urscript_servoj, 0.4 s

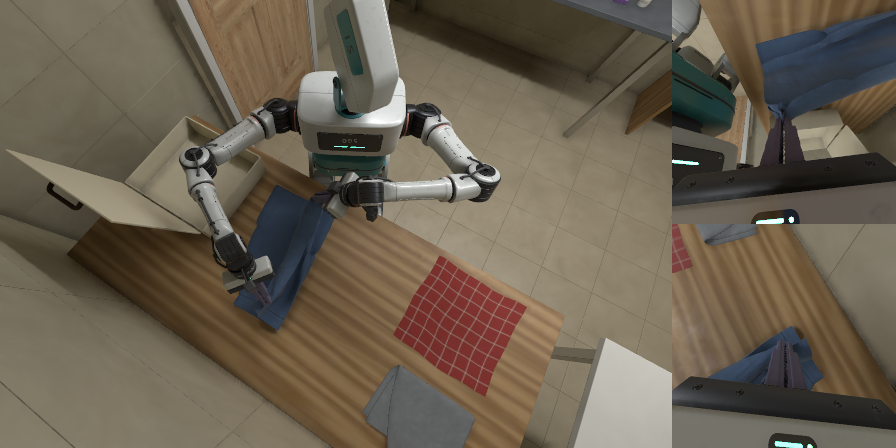R joints 106 42 -95 77 96 -74 10, 638 -233 173, 38 18 -91, 43 -90 0, 2. L joints 110 24 -87 103 -45 64 141, 316 -92 240, -28 -58 -77, 90 -44 0, 4. Torso joints 269. Base. Camera 714 0 1119, -33 -3 -94, -6 100 -1
servoj([1.8570, 0.7284, -1.6621, 1.3368, 1.6780, -1.2881, 0.1749]) # right
rq_move(251) # right
servoj([1.9266, 0.4126, -1.5125, 1.7940, -0.7869, 1.1251, 2.4606]) # left
rq_move(248) # left
set_torso([0.269])
set_base([0.000, 0.000, 0.0000])

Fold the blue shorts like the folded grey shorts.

servoj([1.8784, 0.6704, -1.6417, 1.2677, 1.6896, -1.3270, 0.1673]) # right
rq_move(253) # right
servoj([1.9519, 0.4505, -1.4751, 1.7321, -0.7346, 1.2260, 2.4202]) # left
rq_move(254) # left
set_base([0.000, 0.000, -0.0001])
